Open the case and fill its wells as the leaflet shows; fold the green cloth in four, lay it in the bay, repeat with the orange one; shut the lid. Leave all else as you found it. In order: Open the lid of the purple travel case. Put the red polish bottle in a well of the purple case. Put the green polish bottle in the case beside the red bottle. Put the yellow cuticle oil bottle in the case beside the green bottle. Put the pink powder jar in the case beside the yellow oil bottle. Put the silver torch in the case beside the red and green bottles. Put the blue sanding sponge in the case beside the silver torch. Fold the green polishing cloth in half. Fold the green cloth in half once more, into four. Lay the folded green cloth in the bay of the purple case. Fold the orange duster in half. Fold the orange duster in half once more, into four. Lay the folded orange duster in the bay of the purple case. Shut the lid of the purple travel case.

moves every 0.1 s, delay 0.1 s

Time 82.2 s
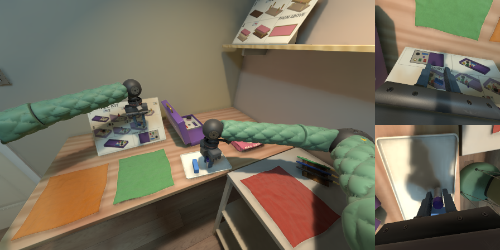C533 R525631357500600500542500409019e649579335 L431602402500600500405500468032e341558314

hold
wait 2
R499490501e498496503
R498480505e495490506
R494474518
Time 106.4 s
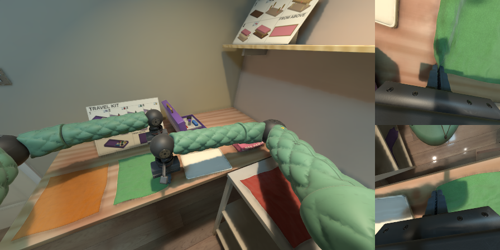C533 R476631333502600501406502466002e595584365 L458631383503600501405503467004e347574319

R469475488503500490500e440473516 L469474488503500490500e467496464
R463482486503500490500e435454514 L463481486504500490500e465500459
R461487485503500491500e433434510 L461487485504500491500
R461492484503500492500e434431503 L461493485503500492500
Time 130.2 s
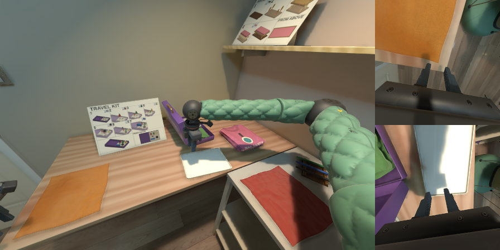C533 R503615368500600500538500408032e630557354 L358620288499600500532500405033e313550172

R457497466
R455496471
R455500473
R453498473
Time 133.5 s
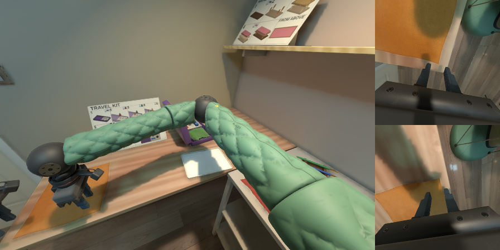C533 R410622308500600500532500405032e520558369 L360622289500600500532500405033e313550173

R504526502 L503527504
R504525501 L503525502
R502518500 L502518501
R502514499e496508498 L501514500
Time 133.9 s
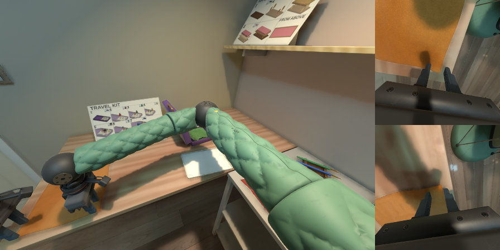C533 R411633308500600500533500405032e521565369 L361633290500600500533500406033e312550177

R501511499e498507499 L501511499
R501506499e498506499 L501506499
Re497502499
hold
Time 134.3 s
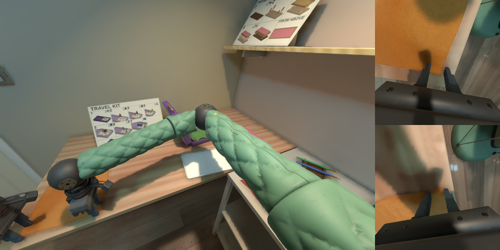C533 R411637309500600500533500405032e521568369 L360637291500600500533500406033e311550179

hold
R501501500500499500491 L501501500500500500489
R500501501500499500481 L501501501500500500480
R500501503 L500501502
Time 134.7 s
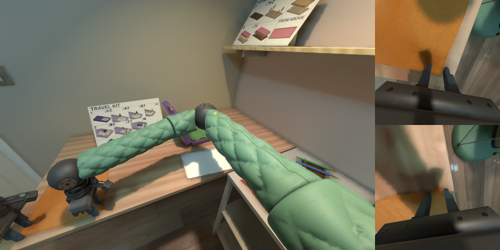C533 R411637309500600501533501406031e521567369 L360637291500600501533501406029e311550179

R500501503499500500493 L500501503499500500493
R500501504 L500501504
R499501504 L499501504
R499501504 L499501504
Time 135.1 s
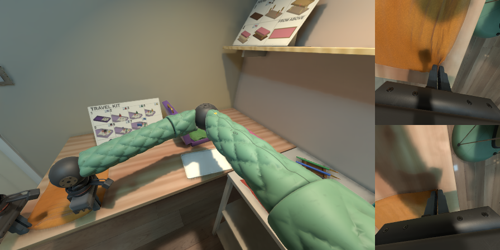C533 R411637311500600500533500406005e521567369 L360637293500600500533500406004e310551181

R500501503 L499501503
R501501502 L499501502
R501501501 L500501501
hold
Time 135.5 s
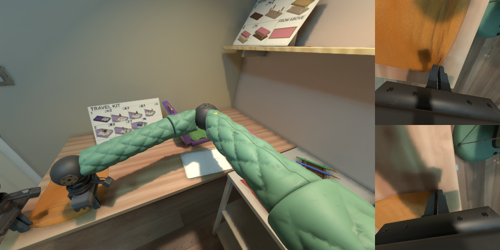C533 R410637312500600500533500406005e521567369 L359637294500600500533500406004e310551182

hold
R501491500 L501491500
R500481502499500500500 L500481502499500499500
R498470508495500498495 L498470507495500498495
R495464516491500497500 L496464514491500497500
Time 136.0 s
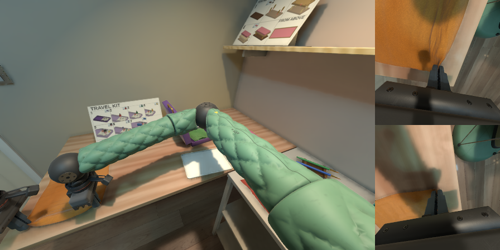C533 R410634312500600499533499406003e522566369 L359634294500600499533499406003e310551182

R492468527489500496500 L493468526489500497500
R488476536489500496500 L489475536489500496500
R486485542490500497500 L486484541489500496500
R485491543490500497500e491508497 L485490542490500497500
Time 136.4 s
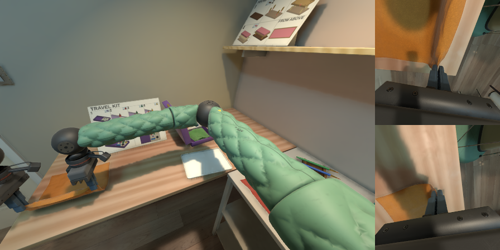C533 R407622321505599487533486407002e524565370 L357622302504599487533486407003e306555197

R486497543491500497500e488508496 L485496542491500498500
R486502543491500497500e482512494 L486502543491500498500
R486509541491500497500e478517492 L487510542491500497500
R487515539491500497500e474519490 L487515539491500497500
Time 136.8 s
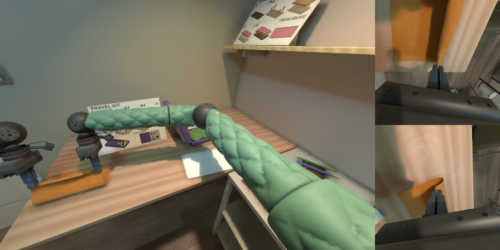C533 R401620339509596472532471410002e521568368 L350619320510596472532471410002e304562219

R490521532491500497500e475521489 L489520530490500497500
R493524523491500497500e475521489 L493523522490500497500
R496520514493500497500 L496520514493500498500e505512533
R498513507495500498500 L498513507495500499500e504507523
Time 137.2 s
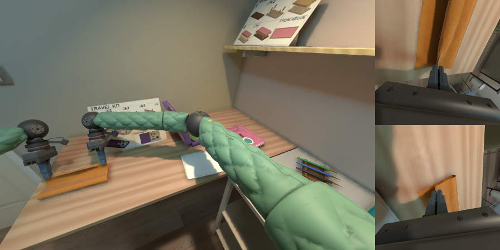C533 R395629356515589457530454416002e513575364 L345629336515589457530454416002e306569237

R500505502 L500504502e502502513
Le502505510
hold
hold
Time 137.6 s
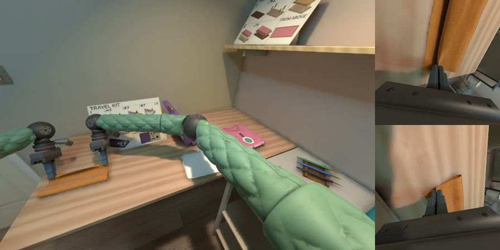C533 R394633358516587453529450418002e511578363 L344632339516587453529450418002e307569242

hold
hold
L500498499
hold
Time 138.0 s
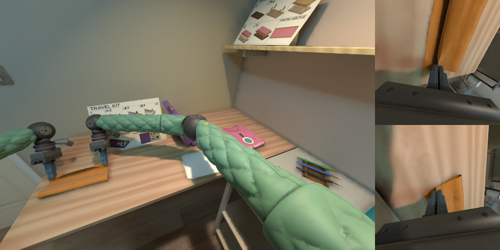C533 R394633358516587453529450418002e511578363 L344633339516587453529450418002e307570242

hold
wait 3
R501499499500500500528 L501498500500500500528
hold
hold
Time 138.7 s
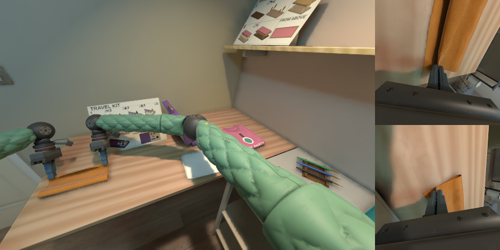C533 R394633358516587453529450418008e511578363 L344633339516587453529450418010e307570242

L501498499
R501496500 L500497499500501500500
R500489504 L499491503501505498500
R502480508500500500540 L498484507501509497500
